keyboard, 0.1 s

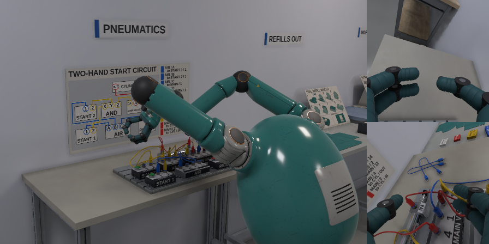R 84 472 1772, 31 42 85, 80 36 -47, 71, tips 0 -44 144, 12 44 145, -12 43 145. L -207 414 1457, -76 57 -31, -57 -37 73, 21, tips 0 20 130, 12 -19 131, -12 -18 130. Base. Camera 1489, 0 24 97, 100 -2 0

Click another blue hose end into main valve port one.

R> d18 r7 w10 x1
